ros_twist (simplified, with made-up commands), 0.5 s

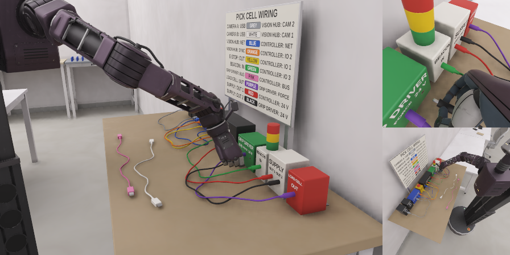R 442 -515 32, 53 20 -82, -29 -87 -40, 3, tips 15 26 90, 16 45 92, 5 38 52, -9 36 47, -18 35 42. Base. Camera -223 -1081 417, 62 72 -30, 75 -66 -2

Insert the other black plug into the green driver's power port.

twist: {linear: {x: 0.019, y: -0.009, z: -0.002}, angular: {x: 0.03, y: 0.03, z: -0.09}}
gripper: {position: 0.000}
thumb: {thumb_x: 0.000, thumb_y: -0.004, thumb_z: 0.002}
index: {index_x: -0.001, index_y: 0.004, index_z: 0.002}
middle: {middle_x: 0.000, middle_y: 0.000, middle_z: 0.000}
ring: {ring_x: 0.000, ring_y: 0.000, ring_z: 0.000}
little: {little_x: 0.000, little_y: 0.000, little_z: 0.000}
cmd_vel: {linear: {x: 0.000, y: 0.000}, angular: {z: 0.000}}
